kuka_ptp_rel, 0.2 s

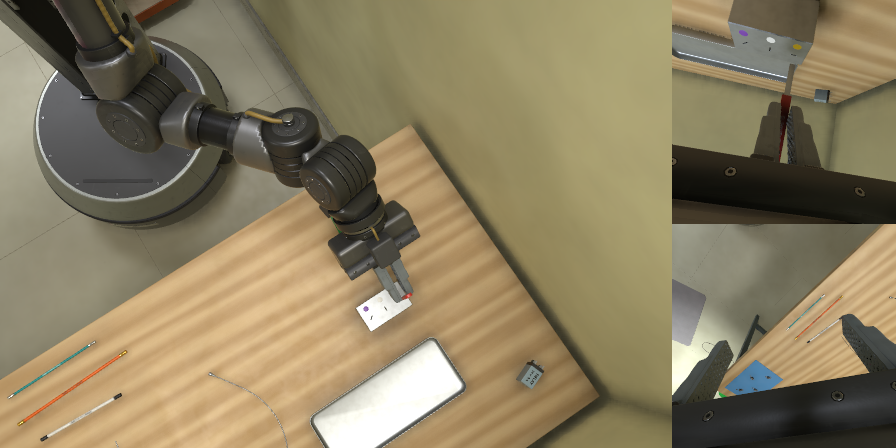R joints 125 -19 -126 73 -51 45 -172, 519 93 1140, 0 0 -100, 0 100 0, 110. L joints 28 5 69 94 -23 -66 -20, 511 680 917, 67 42 -61, -53 85 0, 9. Torso joints 813. Camera 554 592 1732, -17 0 -99, 1 100 0

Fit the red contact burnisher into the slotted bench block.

L: PTP_REL {A1 -0.21, A2 -0.01, A3 -0.02, A4 -0.48, A5 0.14, A6 0.59, A7 -0.10}
L: GRIP(0.1)
